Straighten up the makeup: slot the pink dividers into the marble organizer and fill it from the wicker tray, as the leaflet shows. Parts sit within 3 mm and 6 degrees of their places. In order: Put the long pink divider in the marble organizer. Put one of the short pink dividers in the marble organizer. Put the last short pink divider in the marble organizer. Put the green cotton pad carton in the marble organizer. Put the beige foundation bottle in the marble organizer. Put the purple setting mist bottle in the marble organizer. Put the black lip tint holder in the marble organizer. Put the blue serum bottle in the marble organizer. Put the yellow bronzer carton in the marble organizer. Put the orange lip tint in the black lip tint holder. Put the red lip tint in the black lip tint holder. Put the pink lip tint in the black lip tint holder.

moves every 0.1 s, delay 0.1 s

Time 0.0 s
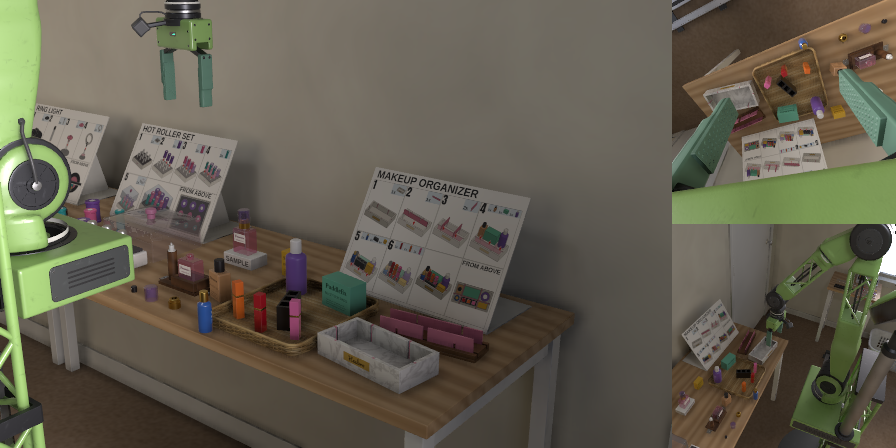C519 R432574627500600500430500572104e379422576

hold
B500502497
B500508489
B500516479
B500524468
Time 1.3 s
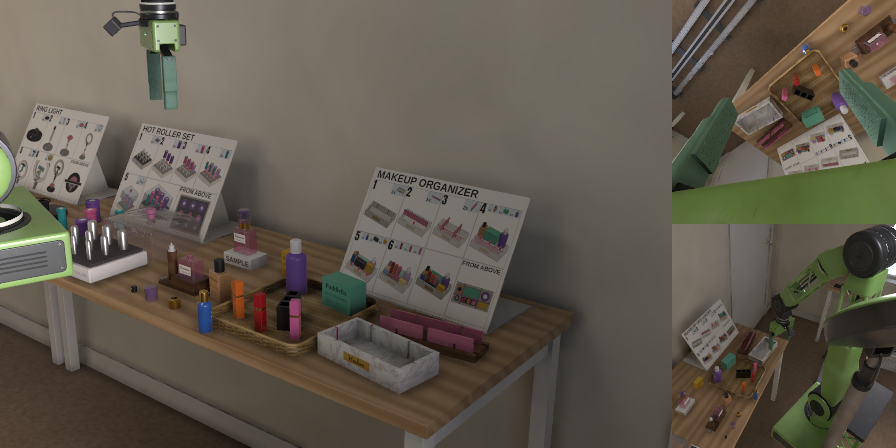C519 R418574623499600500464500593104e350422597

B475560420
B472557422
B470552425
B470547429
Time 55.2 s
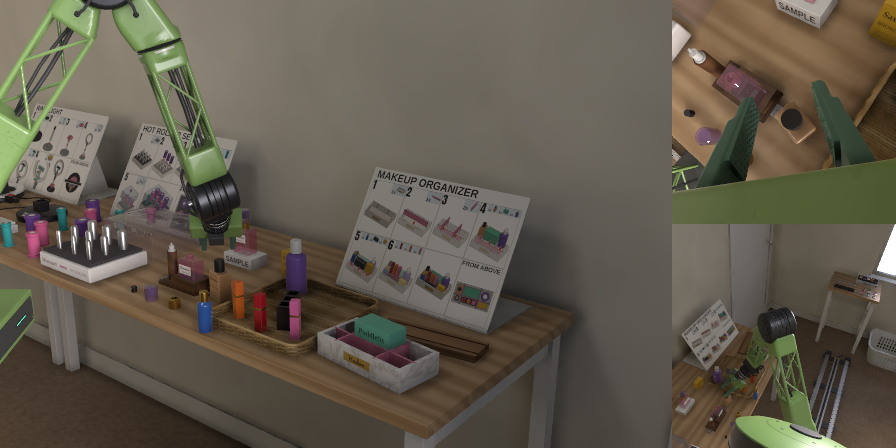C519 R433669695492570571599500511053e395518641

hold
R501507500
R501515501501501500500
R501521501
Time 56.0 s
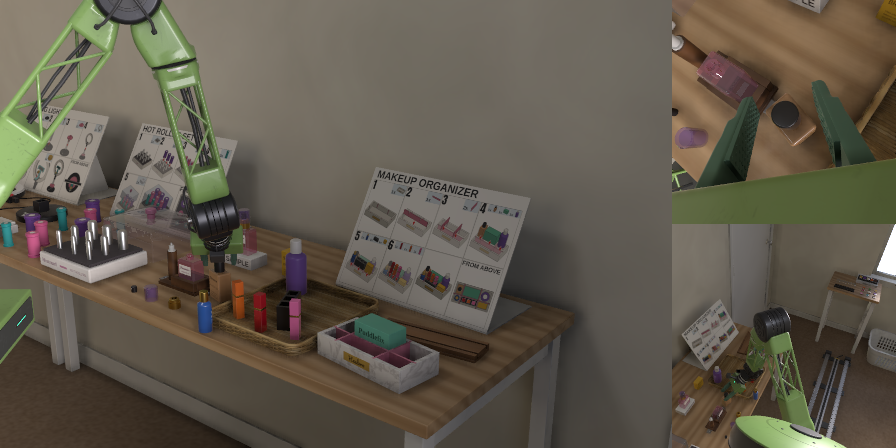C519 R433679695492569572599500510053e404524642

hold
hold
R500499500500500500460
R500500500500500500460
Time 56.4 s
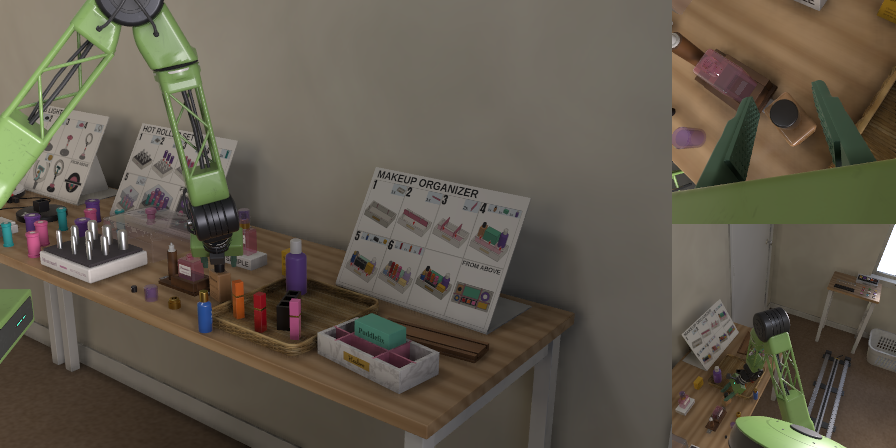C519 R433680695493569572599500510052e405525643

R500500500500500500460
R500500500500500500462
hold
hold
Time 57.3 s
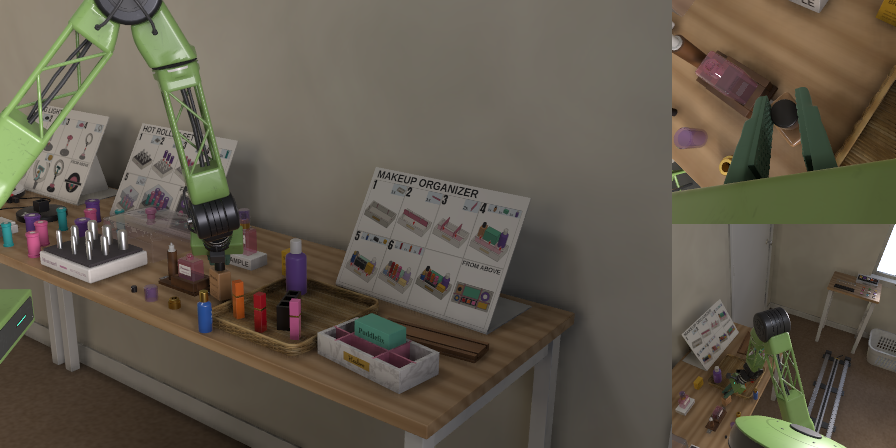C519 R433678695492569572599500510023e404524642

R510460492500505500500
R521459484500510500500
R533464477500515500500
R539472472500518500500
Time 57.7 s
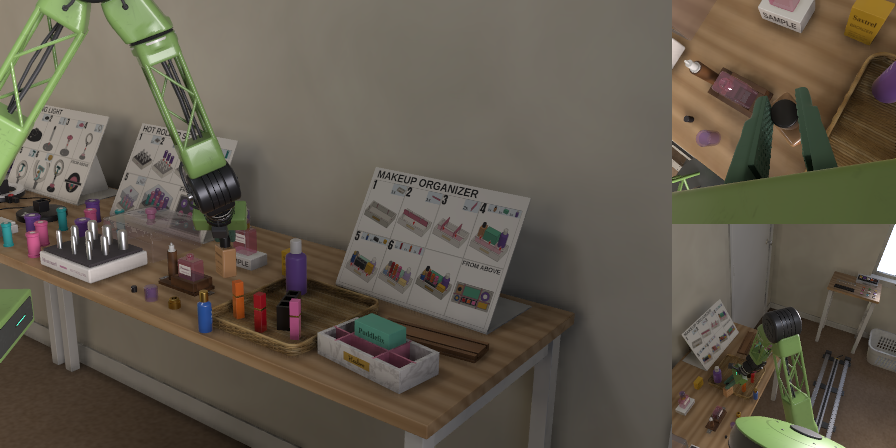C519 R440662690500569572600500499023e391515637

R539479471500520499500
R541485470500520499500
R540489469500520500500
R540492469500520500500
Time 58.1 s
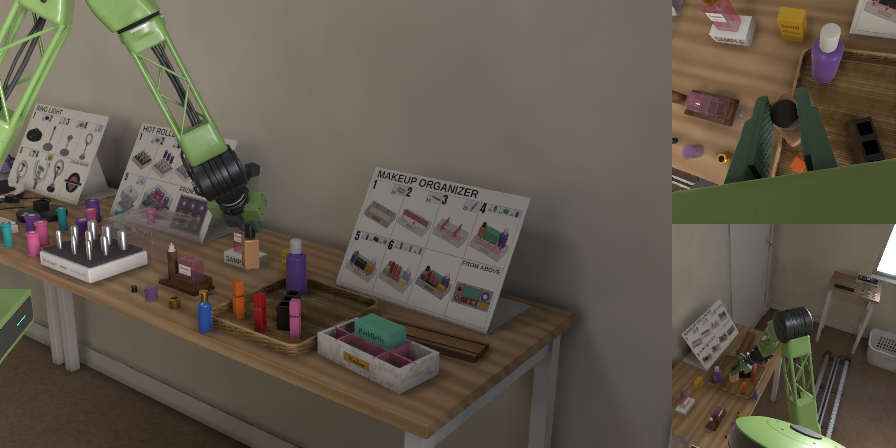C519 R459653676523569568595500468023e385510627

R540493469500520499500
R540495468500520499500
R540497468500521500500
R540499468500521500500
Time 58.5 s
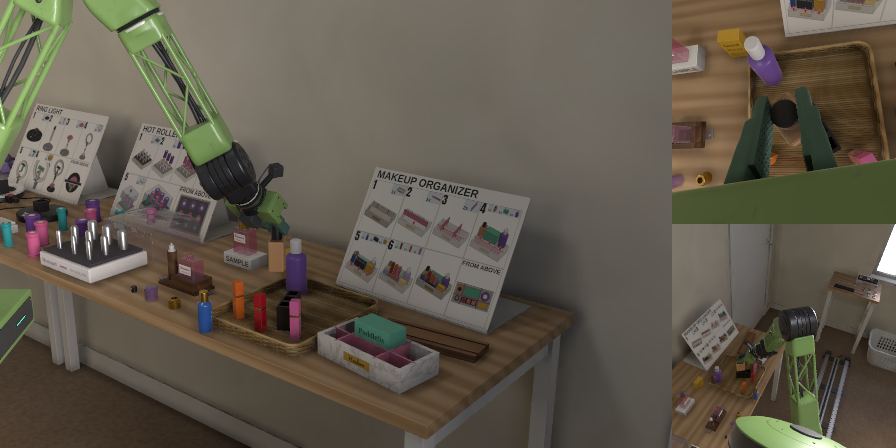C519 R476650662542569559581500442023e385510623

R539501468500520500500
R539503467499520500500
R539504467499520500500
R538506467500520499500
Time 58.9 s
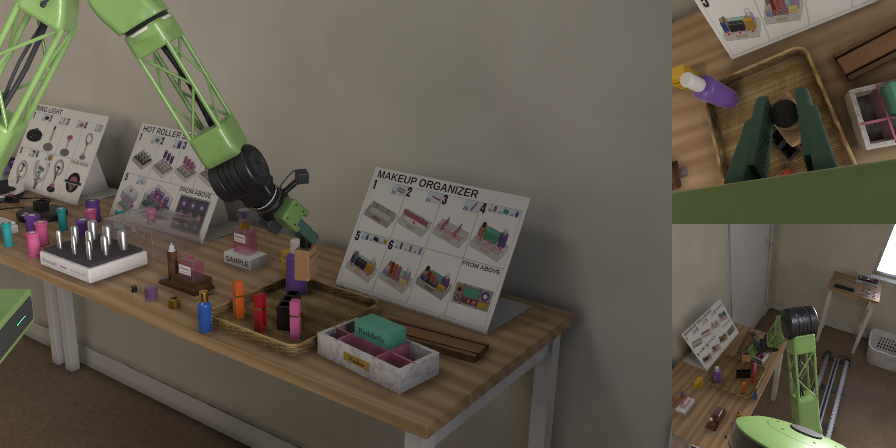C519 R491651650555569546564501423023e388512621

R538509466500520499500
R537513467499520500500
R535516468499519500500
R529520474500516500500
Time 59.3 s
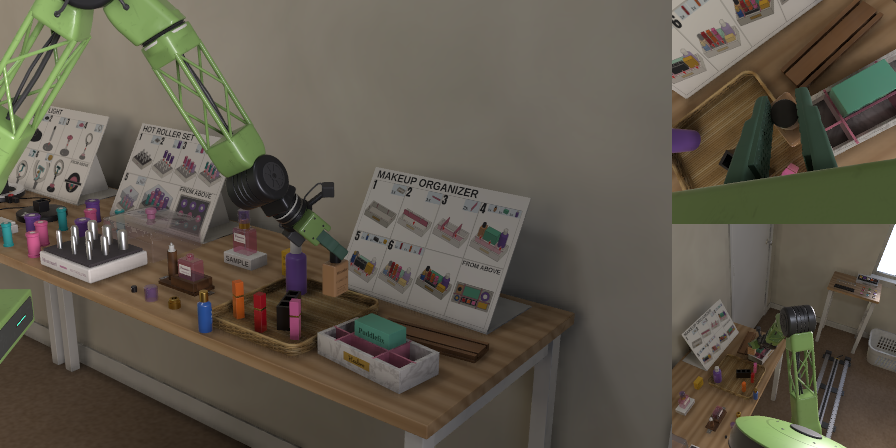C519 R508655634567569527537500407023e398518618

R522522480500512500500
R513519488499508500500
R506515494
R501509499
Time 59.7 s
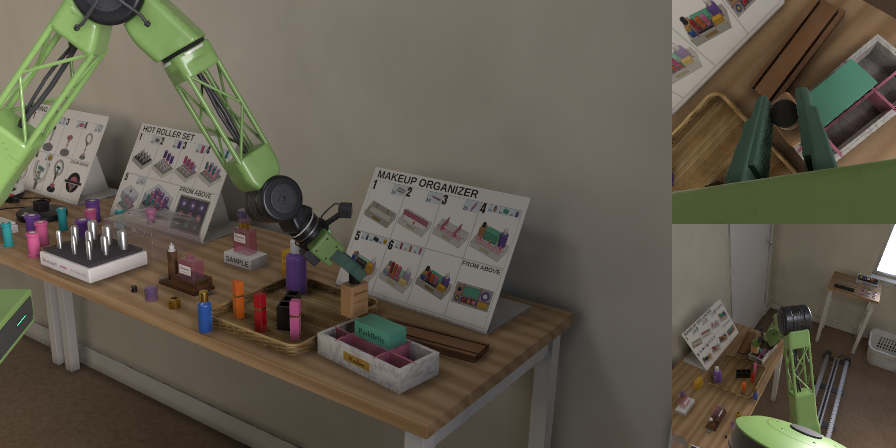C519 R515663628570569518525500403023e406524618

hold
hold
R500500500
R500501500
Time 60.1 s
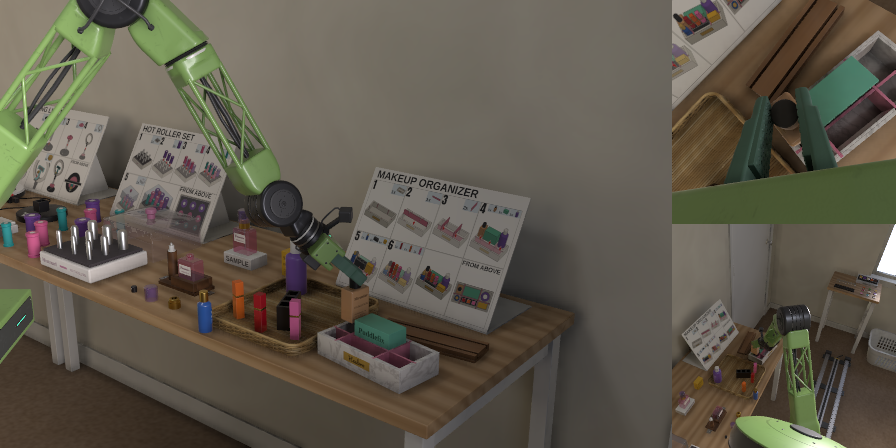C519 R515664628570569518525500403023e406524618

R499503500500501500500
R499506499
R499511499
R500515499
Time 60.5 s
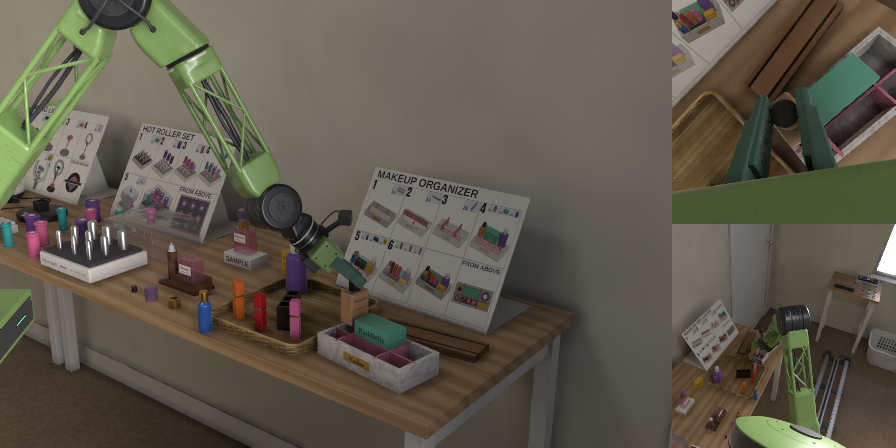C519 R515667628570569517524500403023e408525618

R500517500499500499500
R500517500
R499515501500500500500
R500513500
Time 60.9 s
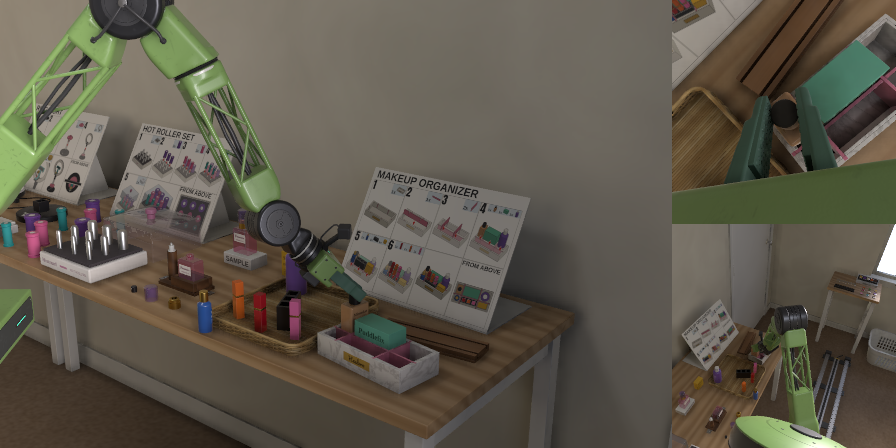C519 R515674628570569517524499403023e413530618

R500510500
R500508500
R499505500
R500503500
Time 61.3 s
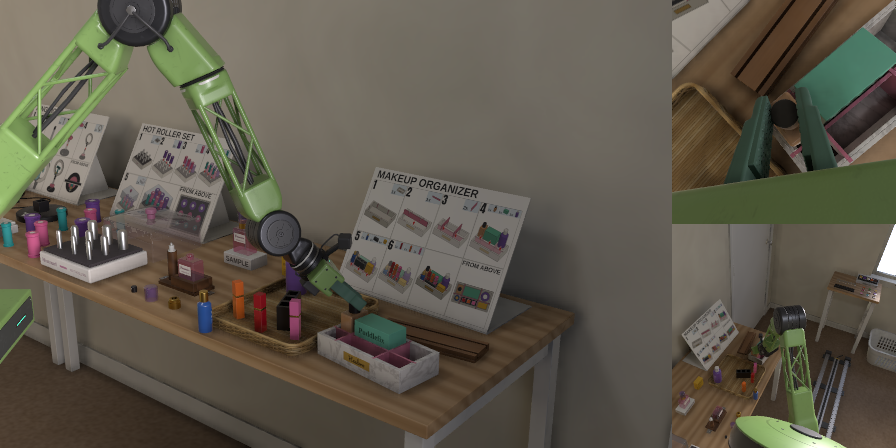C519 R515678628570569517524499403023e416532618

hold
hold
R500501500500500500513
hold
hold
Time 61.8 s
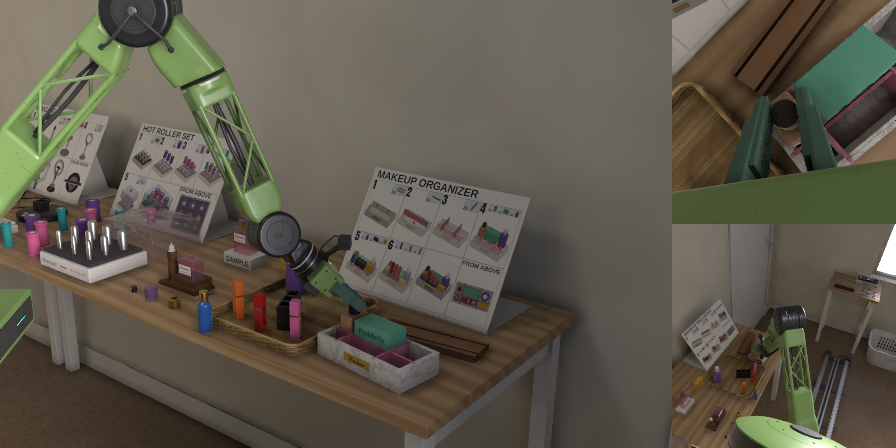C519 R515678628570569517524499403027e416532618

hold
hold
hold
R500494500
R500486501
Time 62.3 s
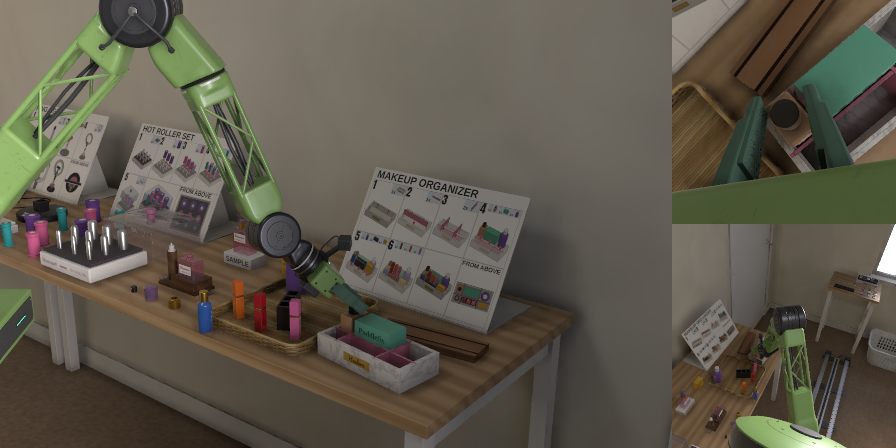C519 R515678628570569517524499403036e416532618

R496475508500499500500
R493469516500497500500
R487469528500495499500
R483473537500493499520
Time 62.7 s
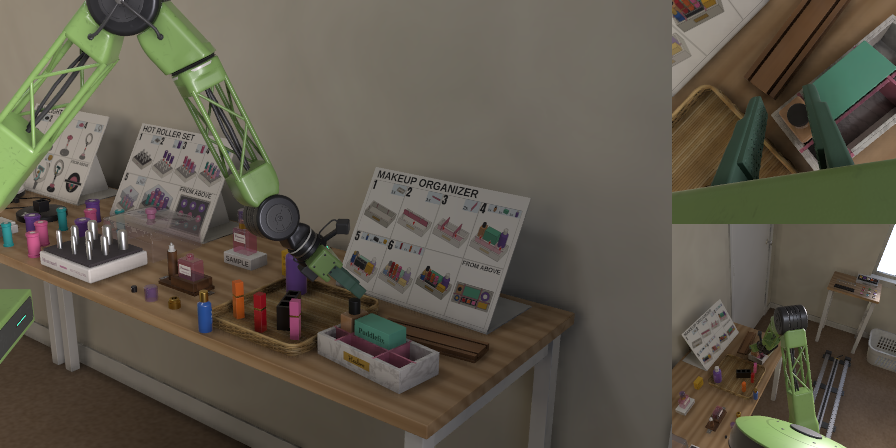C519 R513667633570569519527499404036e406524621

R480479545501491499500
R479484546501491499500
R478489548501491499500
R478490549501490499500
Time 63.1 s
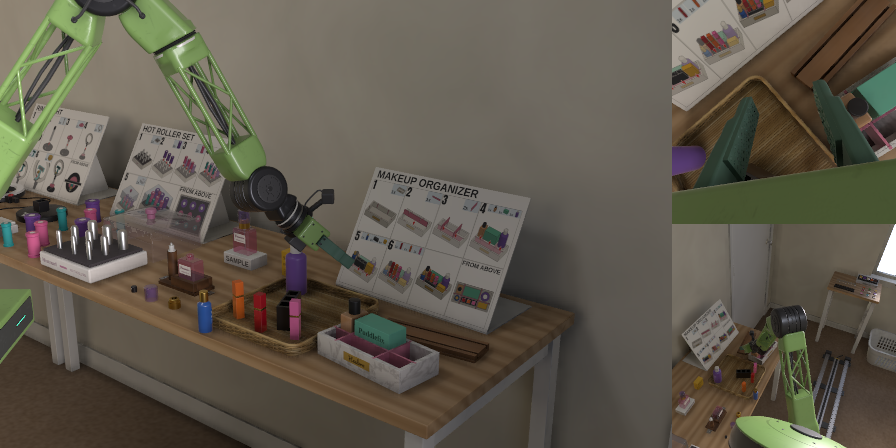C519 R504658651568568528538499408056e398518630

R478493549501490499500
R477495549501490499500
R477497550501490499500
R477499549501490499500
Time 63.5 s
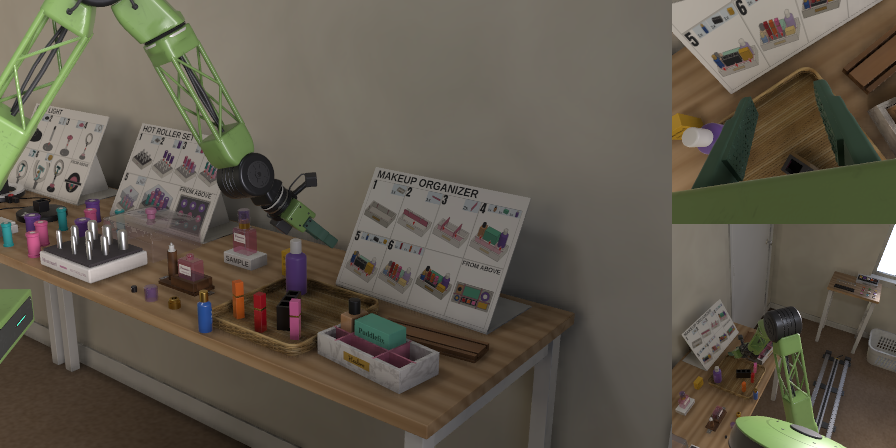C519 R494655673565566538551499414056e393515639

R478501547501491499500
R480503543501492499500
R483504536501493500500
R486506529501494500500
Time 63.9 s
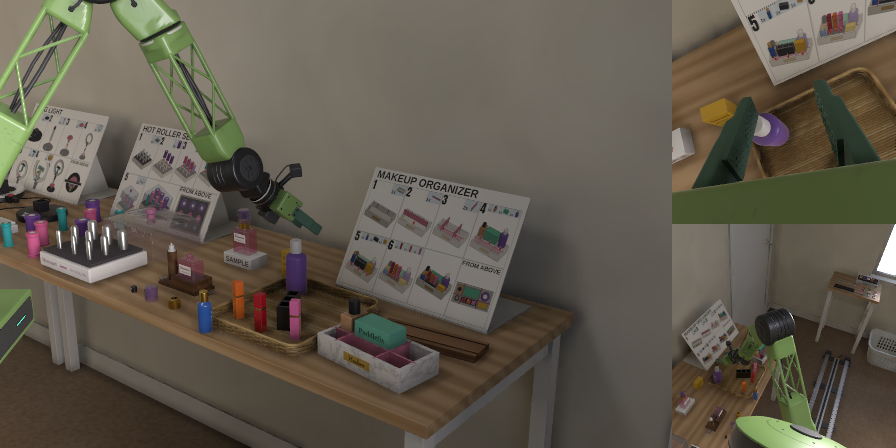C519 R485656692560565547562499421056e391516647

R490506519501496500500
R495507511
R498504503500499500500
R499502501
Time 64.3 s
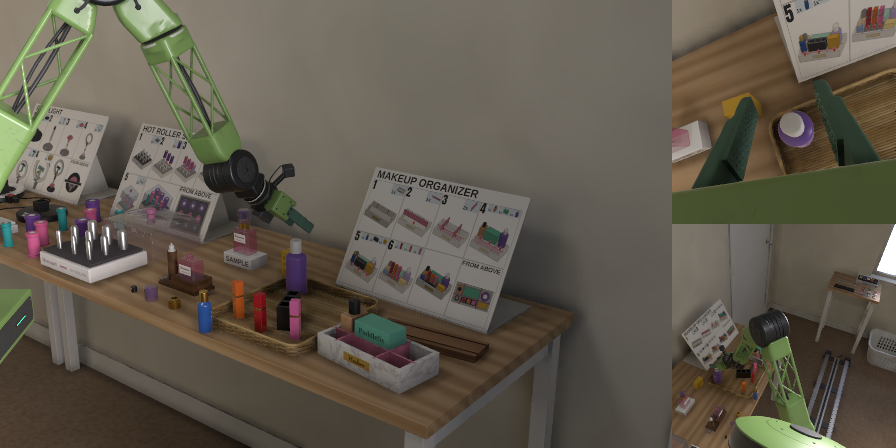C519 R482659699558564550565500424056e392517650

R500500500
hold
hold
hold
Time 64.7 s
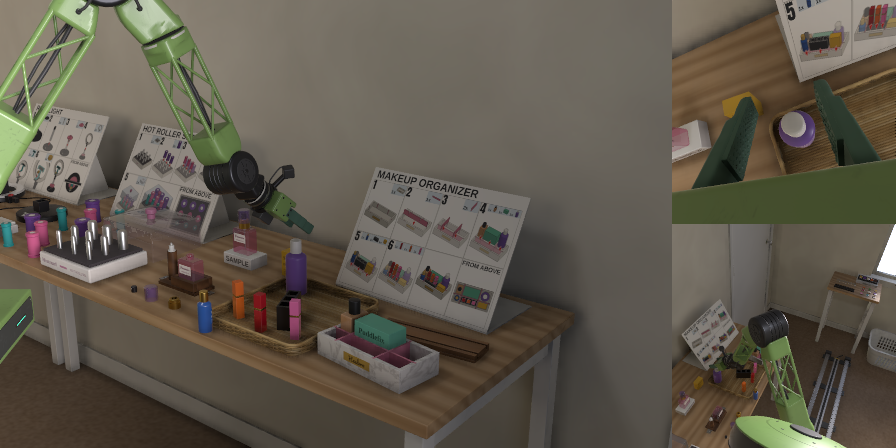C519 R482659699558564550566500424056e392517650

R500504500500499500500
R500509499
R500516499
R500519500
R500519500
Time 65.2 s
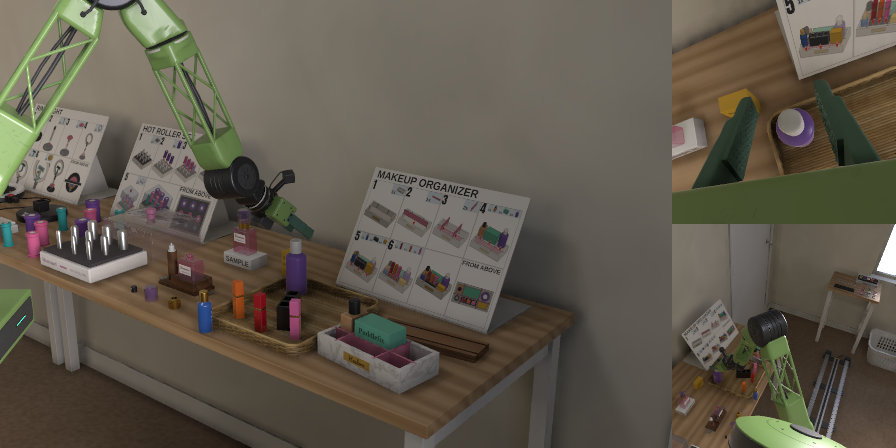C519 R482662699557564551566500425056e395519651

R500515500
R500509500
R500507500
hold
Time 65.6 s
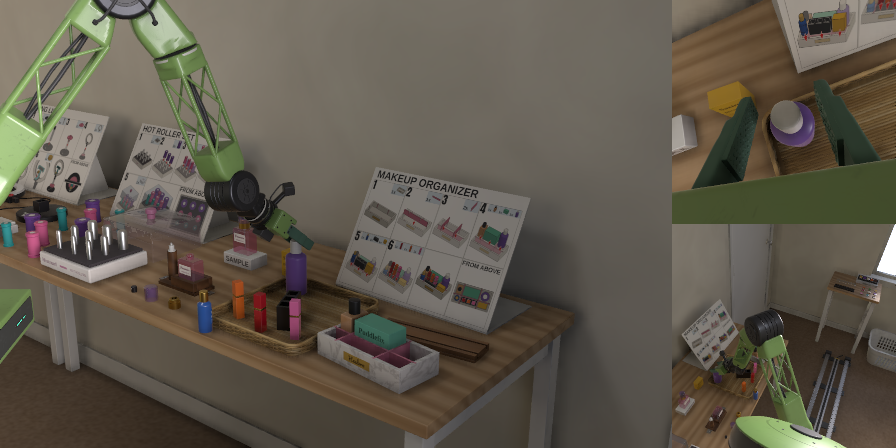C519 R482669699557564551566500425056e400523653

hold
R500500500500500500460
R500500500500500500460
R500500500500500500460
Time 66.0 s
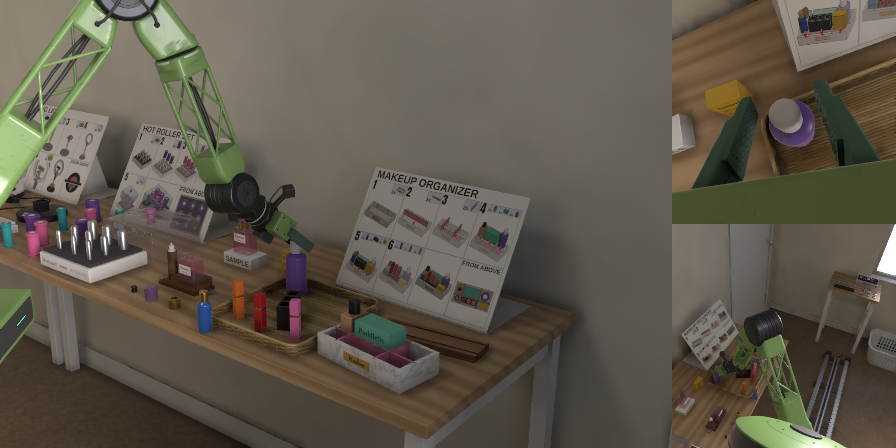C519 R482670699557564551566500425053e400523653

R500500500500500500460
R500500500500500500466
hold
hold
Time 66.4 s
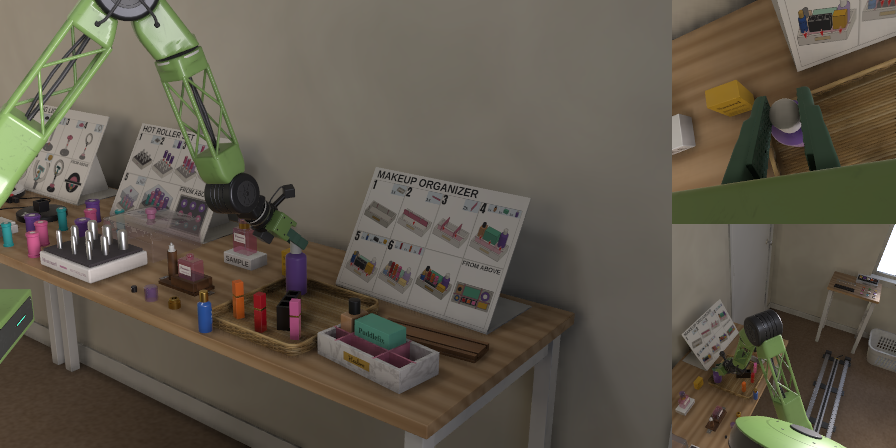C519 R482670699557564551566500425025e400523653

hold
R500493500
R501485498
R503472493
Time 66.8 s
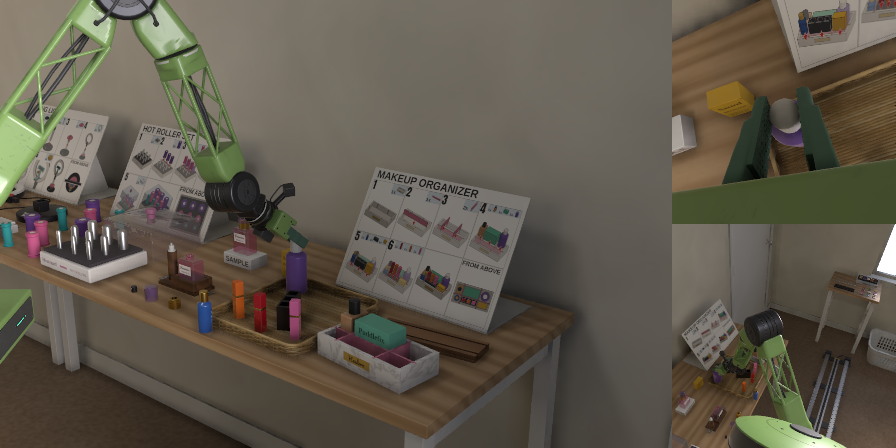C519 R482667699557564551566500425025e398522652

R508463487
R513459479501501500500
R517461472
R522467465500502500500
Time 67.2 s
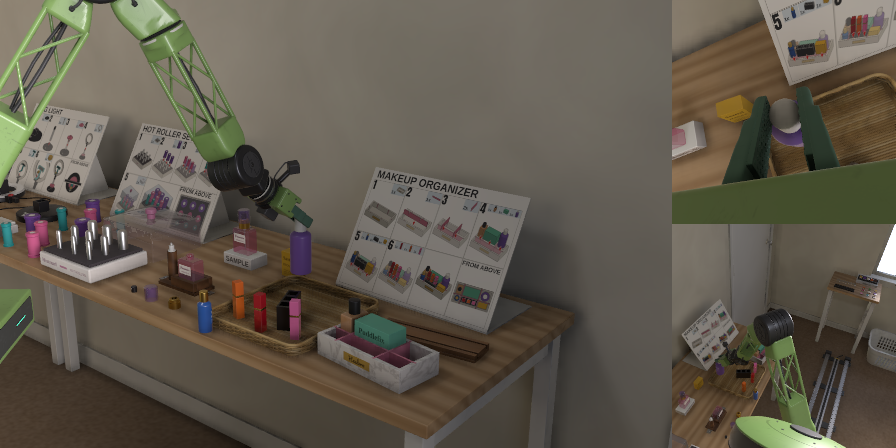C519 R486653692558564550566500425025e391515646

R523471461
R526477459500502499500
R527480456500502499500
R527484456500502500500
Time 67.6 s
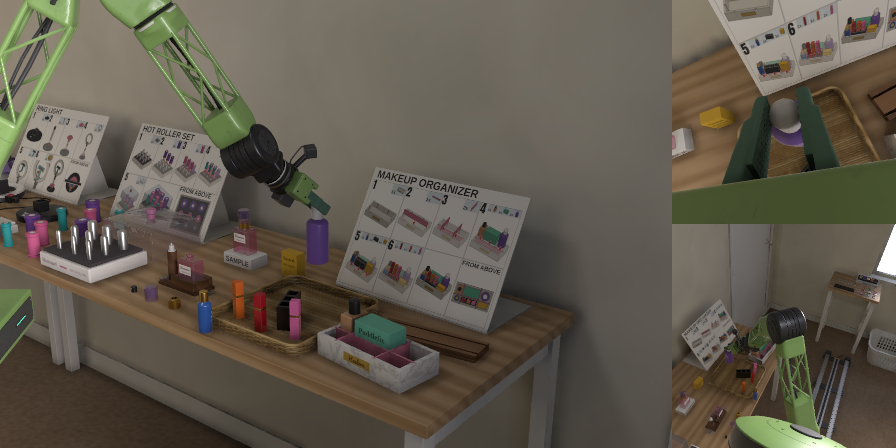C519 R497641673559564549564500423025e387511632

R527488455500503500500
R527491455
R528493454500502499500
R528495454500502500500
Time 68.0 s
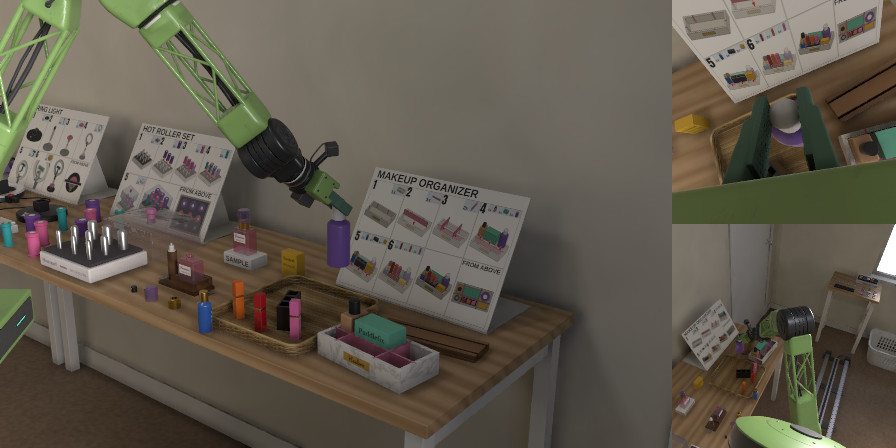C519 R509636653561564547561500421025e390513622

R528497454500503500500
R528500454
R528502454500502499500
R528505454500503500500
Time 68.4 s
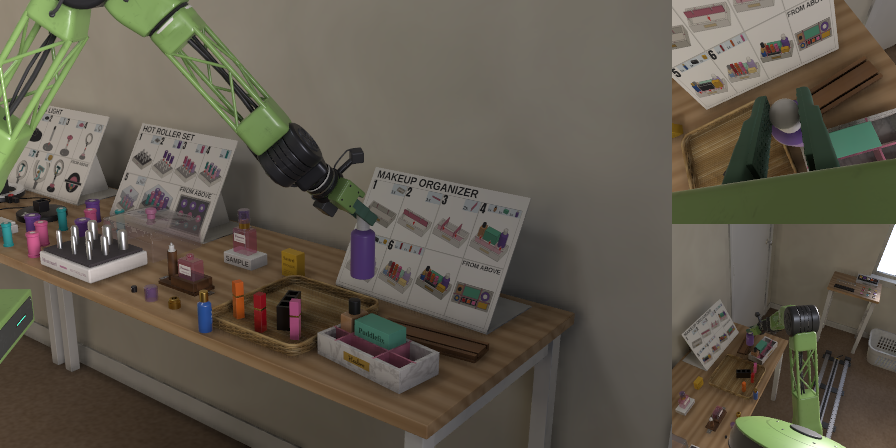C519 R521636633562564545559500419025e397518612

R528508455500503500500
R527512455
R526515456500502499500
R524520459
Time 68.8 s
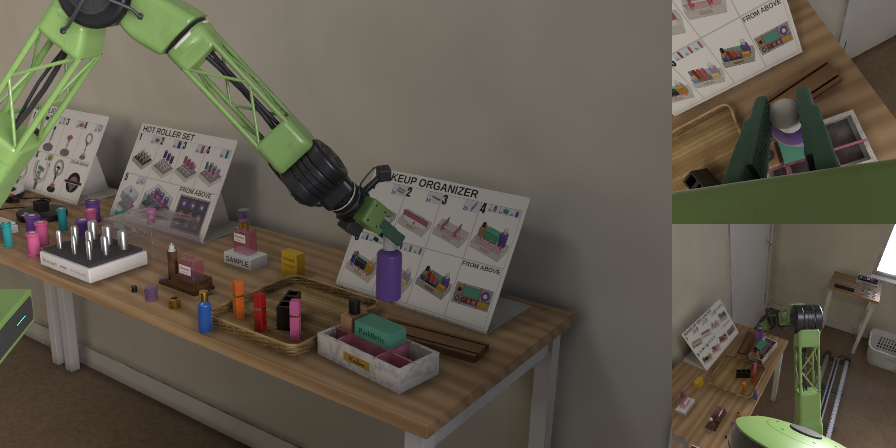C519 R533641614563564543556500417025e406525602

R521524464500502500500
R516526474500502500500
R510524484
R505519492
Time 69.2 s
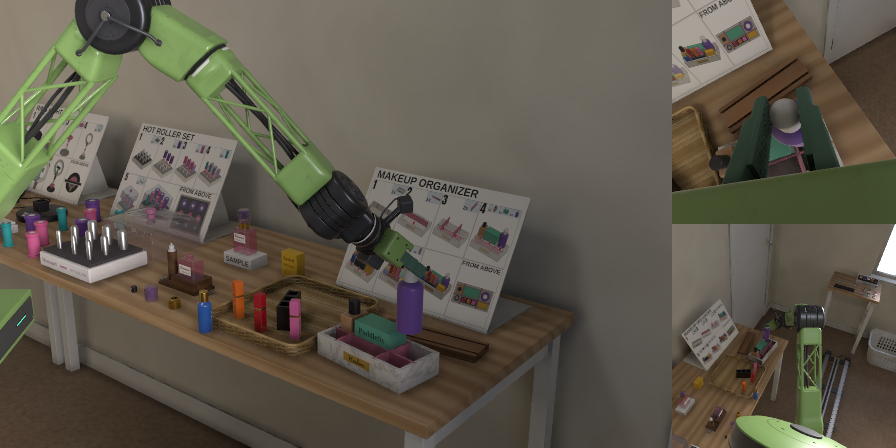C519 R540652602564564542555500416025e415534595

R502514496
R500506499
hold
hold
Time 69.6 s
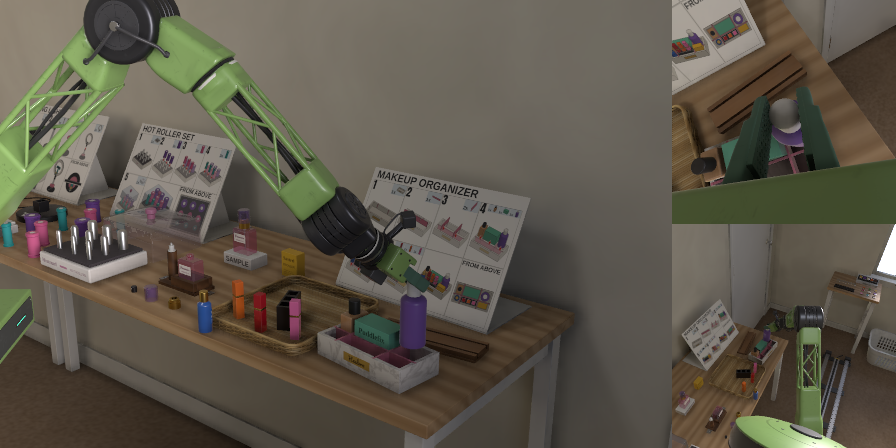C519 R541656601564564542555500416025e417536594

hold
R499504500
R499508499500501500500
R499514499
R499518500
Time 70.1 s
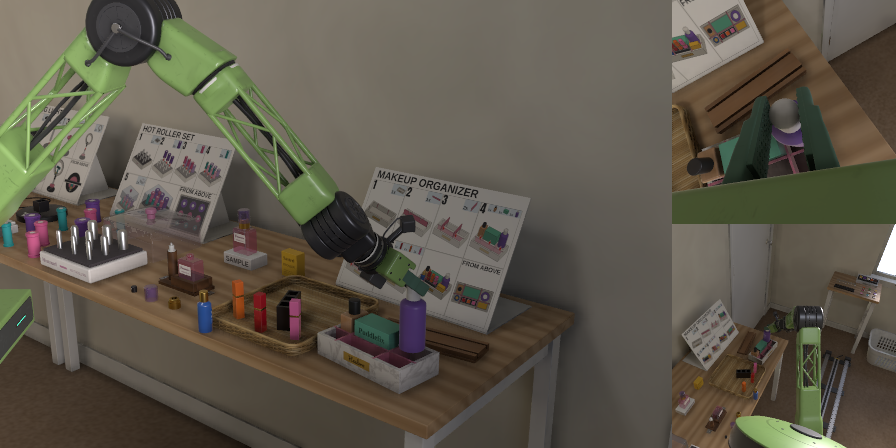C519 R540659601565564541554500416025e419538593

R500520500
R500517500
R499513500
R500511500
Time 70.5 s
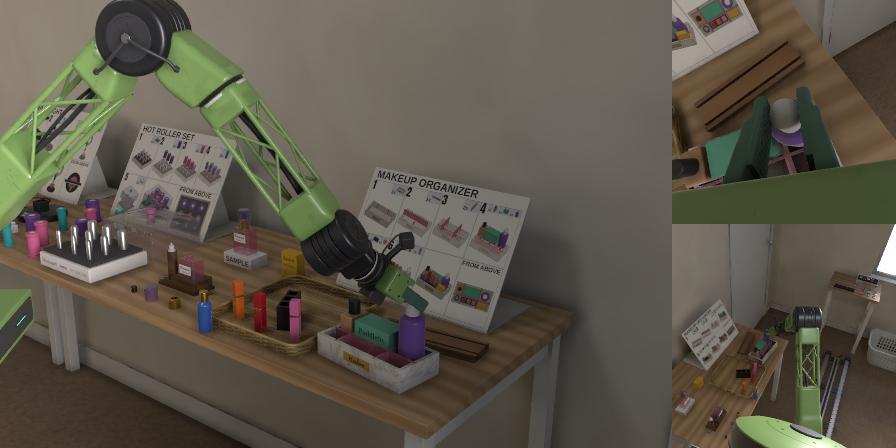C519 R540667601565564541554500416025e422541593

R500507500
R500504499
hold
R500500500
